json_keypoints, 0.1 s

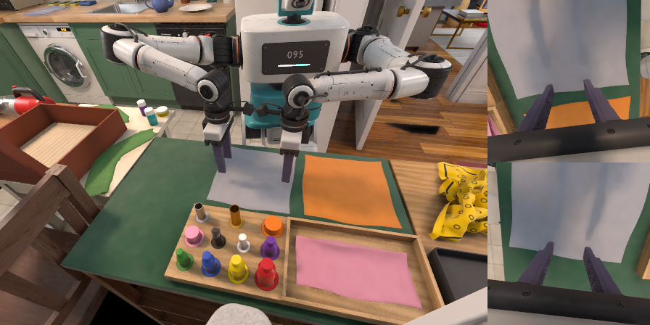R 353 -230 47, 0 0 -100, 97 -23 0, 57. L 401 -36 47, 0 0 -100, -97 24 0, 57. Base. Camera 873 -146 553, -71 -3 -70, 0 100 -5
{"right": {"points": [353.3, -230.9, 166.7, 316.2, -221.6, 46.7, 390.7, -239.2, 46.7]}, "left": {"points": [400.7, -36.3, 167.3, 363.8, -27.4, 47.2, 438.4, -45.6, 47.5]}, "base": [0.0, 0.0, 0.000]}

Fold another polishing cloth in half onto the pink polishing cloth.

{"right": {"points": [353.2, -230.9, 163.7, 317.7, -221.9, 43.7, 389.3, -238.8, 43.7]}, "left": {"points": [400.7, -36.2, 163.8, 365.8, -27.9, 43.7, 436.5, -45.1, 44.0]}}
